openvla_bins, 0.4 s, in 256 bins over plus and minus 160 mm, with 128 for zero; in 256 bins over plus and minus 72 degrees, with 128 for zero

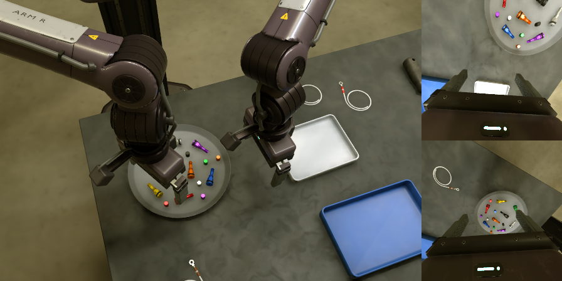R -99 68 730, -1 48 88, -75 -58 31, 110. L 106 34 811, -1 48 88, -42 -80 43, 110. Base. Camera 824, 1 -48 -88

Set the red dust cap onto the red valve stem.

129 153 171 128 128 128 165 128 128 128 128 128 128 255 128 128 128
